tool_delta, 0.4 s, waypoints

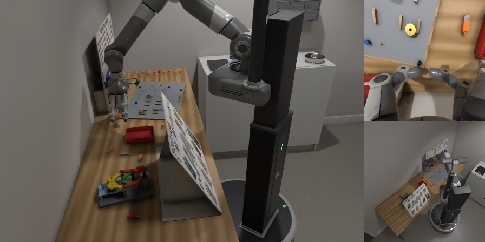R -325 692 1354, 0 100 3, 5 3 -100, 18, tips 0 -21 158, 30 124 157, 0 19 160, -30 122 159. Base. Camera 1611, -2 50 87, 100 4 0

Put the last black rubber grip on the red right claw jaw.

R496487501500499492501t500500500i500499501m500500500r500503498 B500500500
